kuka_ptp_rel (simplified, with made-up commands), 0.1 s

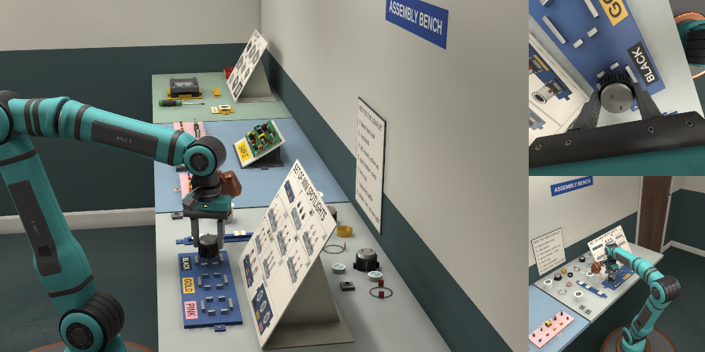R joints 28 -25 126 0 79 -94, 361 -159 63, 0 0 -100, -91 40 0, 51. Base. Camera 118 -1952 858, 20 92 -33, 98 -21 -1

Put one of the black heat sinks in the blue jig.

PTP_REL {A1 -0.05, A2 0.02, A3 0.30, A4 0.00, A5 -0.32, A6 0.05}
GRIP(42.6)
